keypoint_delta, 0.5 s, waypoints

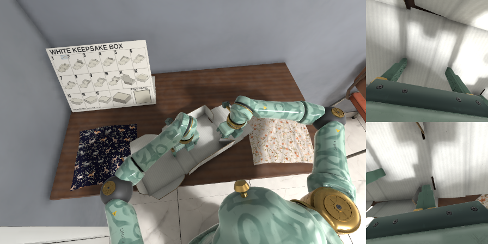R 163 739 338, -17 98 -10, 84 20 51, 0. L -10 749 300, -1 100 2, 85 0 53, 96. Base. Camera 764, -2 87 50, 100 2 0

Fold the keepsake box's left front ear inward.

R493502484500500499500500499 L500514500502500502494498497 B500500500
